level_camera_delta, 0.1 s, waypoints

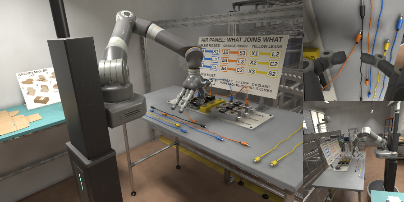R 200 429 1113, -1 100 -2, -84 -2 -54, 28, tips 0 -26 158, 30 122 159, 0 24 160, -30 125 157. Base. Camera 521, -3 32 95, 100 8 0

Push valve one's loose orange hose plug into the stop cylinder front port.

R495525492501505500499t500500500i500503498m500500500r500500500 B500500500
